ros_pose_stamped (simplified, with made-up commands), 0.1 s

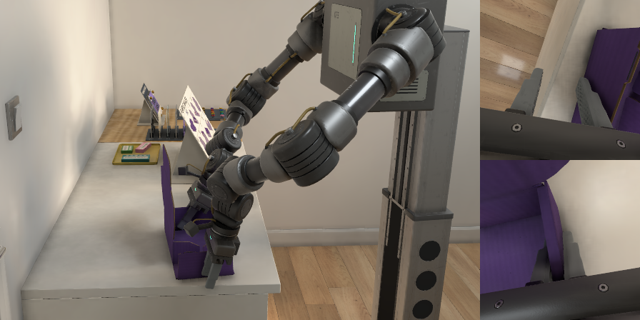R 534 -125 22, 57 0 -82, 3 -100 1, 9. L 500 196 21, 25 -10 -96, 3 -99 11, 42. Base. Camera 680 1499 745, -18 -93 -31, -98 18 1
right_pose: {position: {x: 0.5342, y: -0.1253, z: 0.0221}, orientation: {x: 0.954, y: 0.016, z: 0.300, w: 0.003}}
right_gripper: {position: 0.0093}
left_pose: {position: {x: 0.5004, y: 0.1957, z: 0.0210}, orientation: {x: 0.990, y: 0.023, z: 0.127, w: 0.053}}
left_gripper: {position: 0.0425}
base: {forward: 0.0000, left: 0.0000, turn_left: 0.000}

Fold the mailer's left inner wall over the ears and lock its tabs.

right_pose: {position: {x: 0.5371, y: -0.1262, z: 0.0069}, orientation: {x: 0.949, y: 0.019, z: 0.314, w: 0.006}}
right_gripper: {position: 0.0081}
left_pose: {position: {x: 0.5030, y: 0.1891, z: 0.0150}, orientation: {x: 0.992, y: 0.018, z: 0.125, w: 0.018}}
left_gripper: {position: 0.0437}
